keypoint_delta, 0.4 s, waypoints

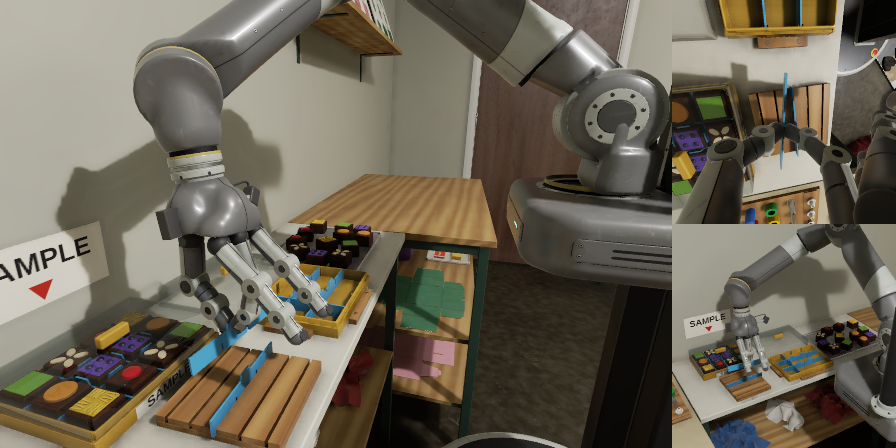R -132 245 426, 15 99 -6, 90 -16 -41, 0, tips 0 -11 175, 30 115 165, 0 8 177, -30 115 165. Camera 336, 0 28 96, 100 0 0

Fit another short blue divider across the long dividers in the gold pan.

R547483602493501502479501475t500512495i500488508m500481491r500487509
